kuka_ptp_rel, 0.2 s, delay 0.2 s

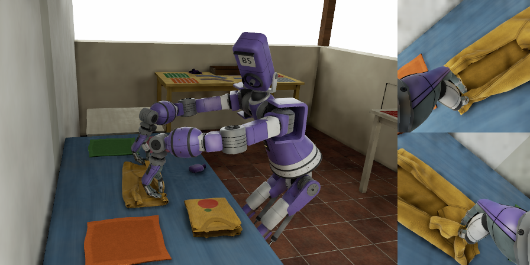R joints 107 24 -75 69 67 -85 43, 611 -102 859, -42 0 -91, 91 0 -42, 0, tips 17 42 122, 22 58 125, 4 55 124, -13 53 122. L joints 119 34 -100 70 88 -72 38, 596 183 843, -48 0 -88, -88 0 48, 0, tips 16 -43 122, 21 -57 125, 4 -55 124, -12 -51 122. Torso joints 370. Base. Camera 824 1482 1560, -27 -91 -32, -96 27 5

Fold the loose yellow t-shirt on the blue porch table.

R: PTP_REL {A1 -0.16, A2 -1.60, A3 0.01, A4 -3.75, A5 0.21, A6 0.41, A7 -2.05}
R: GRIP(0.0)
L: PTP_REL {A1 -0.84, A2 -2.17, A3 0.42, A4 -4.67, A5 1.27, A6 -1.41, A7 -2.73}
